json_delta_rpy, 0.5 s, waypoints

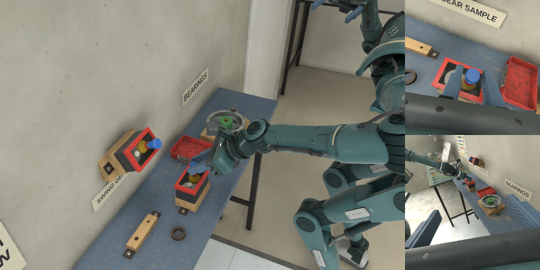R 328 -49 1146, 14 96 -25, 99 -13 8, 110. L 382 559 912, 71 30 -64, 40 -92 2, 31. Camera -31 1033 1530, 49 -60 -64, -78 -63 0

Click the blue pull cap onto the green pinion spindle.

{"right": {"position": {"x": 0.1, "y": -0.1, "z": -0.3}}, "left": {"position": {"x": 0.3, "y": 0.0, "z": 17.0}, "rotation": {"roll": 0.0, "pitch": 0.2, "yaw": 0.0}}}
